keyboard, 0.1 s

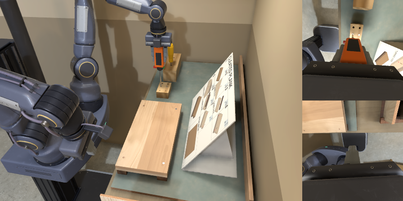R -195 537 480, 7 95 30, -22 31 -93, 0. L 5 589 1069, 0 100 0, 97 0 -22, 42. Base. Camera 798, -3 61 79, 100 6 0

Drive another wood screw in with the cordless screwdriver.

L> a1 r14 s3 x10
